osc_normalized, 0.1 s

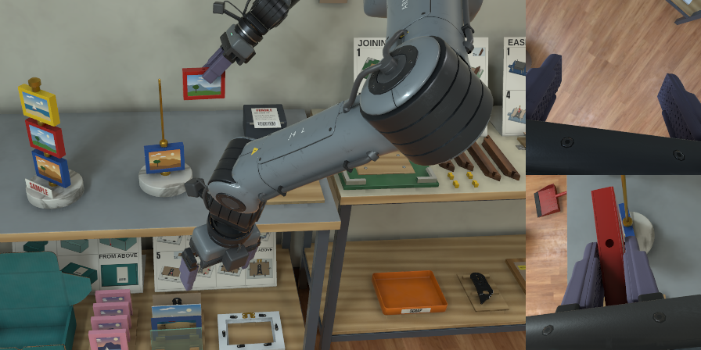R 414 -195 322, 65 21 -73, 31 -95 0, 23. L 287 374 243, 22 -27 -94, -78 -62 0, 94. Base. Camera 140 1102 953, 8 -82 -57, -99 -13 4

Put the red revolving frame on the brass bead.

[0.098, 0.045, 0.087, 0.000, -0.001, 0.035, 1.00, 0.000, 0.000, 0.000, 0.000, 0.000, 0.000, -1.00, 0.000, 0.000, 0.000]
